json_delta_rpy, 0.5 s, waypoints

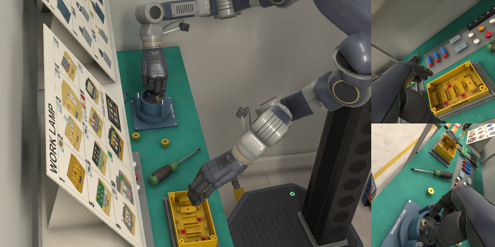R 453 -213 881, 0 0 -100, 10 99 0, 7, tips 15 31 124, 16 63 125, 6 43 73, -10 40 65, -21 39 59. L 426 247 939, 0 0 -100, -100 0 0, 96, tips 15 12 123, 21 -106 124, 4 -106 125, -13 -107 122, -28 -104 102. Base. Camera 794 1168 2146, -21 -68 -70, -96 27 3

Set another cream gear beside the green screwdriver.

{"right": {"position": {"x": -0.3, "y": -0.2, "z": -19.6}, "rotation": {"roll": -0.2, "pitch": 0.0, "yaw": -0.7}, "grip": 0.09, "thumb": {"thumb_x": -0.5, "thumb_y": -1.1, "thumb_z": 1.0}, "index": {"index_x": -1.2, "index_y": 1.3, "index_z": 0.8}, "middle": {"middle_x": -0.1, "middle_y": 0.4, "middle_z": 0.8}, "ring": {"ring_x": 0.1, "ring_y": 0.2, "ring_z": 1.6}, "little": {"little_x": -0.4, "little_y": 0.2, "little_z": 1.2}}, "left": {"position": {"x": -0.1, "y": 0.5, "z": -0.1}, "rotation": {"roll": 0.2, "pitch": 0.1, "yaw": 0.0}}, "base": {"forward": -0.1, "left": 0.1, "turn_left": 0.0}}
